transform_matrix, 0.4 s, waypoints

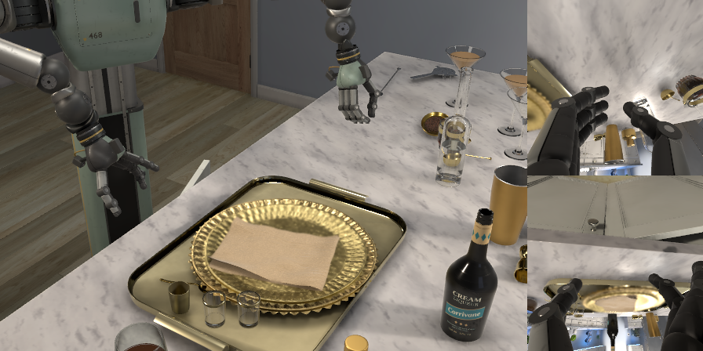R 562 -119 85, 37 33 -87, -67 74 0, 98, tips 0 -59 145, 23 102 129, 0 57 147, -23 102 129. L 576 517 160, 33 18 -93, -18 98 12, 21, tips 0 21 144, 23 -18 146, 0 -17 146, -23 -17 146. Camera 1801 -417 861, -77 40 -50, 46 89 0
right matrix: -0.646 -0.671 0.365 0.562 -0.583 0.742 0.331 -0.119 -0.493 0.001 -0.870 0.085; gripper: 0.098; thumb: 0.000 -0.059 0.145; index: 0.023 0.102 0.129; middle: 0.000 0.057 0.147; ring: -0.023 0.102 0.129
left matrix: -0.925 -0.184 0.333 0.576 -0.129 0.975 0.180 0.517 -0.358 0.124 -0.926 0.160; gripper: 0.021; thumb: 0.000 0.021 0.144; index: 0.023 -0.018 0.146; middle: 0.000 -0.017 0.146; ring: -0.023 -0.017 0.146

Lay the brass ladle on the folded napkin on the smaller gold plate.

right matrix: -0.645 -0.672 0.364 0.562 -0.584 0.740 0.333 -0.120 -0.493 0.002 -0.870 0.085; gripper: 0.099; middle: 0.000 0.058 0.147; ring: -0.023 0.103 0.129
left matrix: -0.929 0.199 0.311 0.584 0.290 0.914 0.283 0.605 -0.228 0.354 -0.907 0.135; gripper: 0.023; thumb: 0.000 0.022 0.145; index: 0.023 -0.019 0.146; middle: 0.000 -0.019 0.146; ring: -0.023 -0.020 0.147
